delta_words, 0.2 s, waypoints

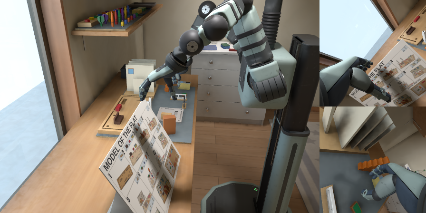R 98 617 1504, 0 100 1, -35 -1 94, 41, tips 12 13 104, 20 67 105, 5 67 105, -8 34 55. L -6 353 757, 0 100 0, 99 0 -15, 81, tips 13 10 103, 18 -89 104, 3 -89 105, -11 -90 102. Base. Camera 1458, -1 46 89, 100 1 0

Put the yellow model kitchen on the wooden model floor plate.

R right 23 up 2 away 37 tipaway 1 cw 15 tipright 6 open 1t500500500i500500500m500500500r500500500 L right 0 tipaway 0 B500500500
